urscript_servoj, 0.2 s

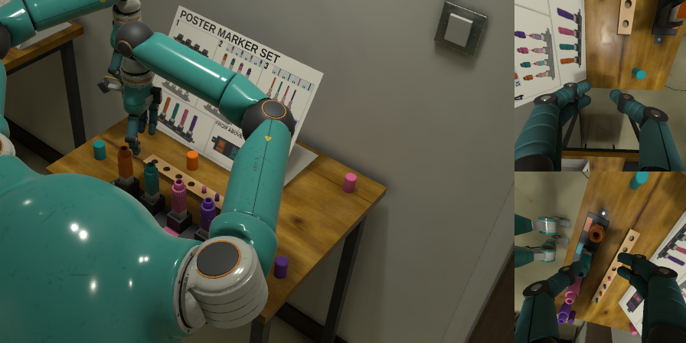R joints 125 15 -64 79 92 -101 75, 426 155 170, 1 1 -100, 96 29 1, 50, tips 0 -34 145, 12 33 146, -12 33 147. L joints 110 72 -64 81 -85 100 -155, 591 298 172, 1 0 -100, -98 18 -1, 26, tips 0 22 145, 12 -21 147, -12 -21 146. Torso joints 358. Base. Camera -436 -502 1069, 67 30 -67, 47 -88 7
servoj([2.1896, 0.2657, -1.1205, 1.3762, 1.6073, -1.7612, 1.3012]) # right
rq_move(155) # right
set_thumb([0.000, -0.034, 0.145]) # right
set_index([0.012, 0.033, 0.146]) # right
set_middle([-0.012, 0.033, 0.147]) # right
servoj([1.9244, 1.2487, -1.1135, 1.4130, -1.4815, 1.7460, -2.6985]) # left
rq_move(202) # left
set_thumb([0.000, 0.022, 0.145]) # left
set_index([0.012, -0.021, 0.147]) # left
set_middle([-0.012, -0.021, 0.146]) # left
set_torso([0.358])
set_base([0.000, 0.000, 0.0000])

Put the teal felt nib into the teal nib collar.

servoj([2.1647, 0.4242, -1.1395, 1.4794, 1.6447, -1.7486, 1.0394]) # right
rq_move(154) # right
servoj([1.9279, 1.2490, -1.1119, 1.4218, -1.4798, 1.7486, -2.6890]) # left
rq_move(201) # left
set_thumb([0.000, 0.023, 0.145]) # left
set_index([0.012, -0.022, 0.147]) # left
set_torso([0.357])
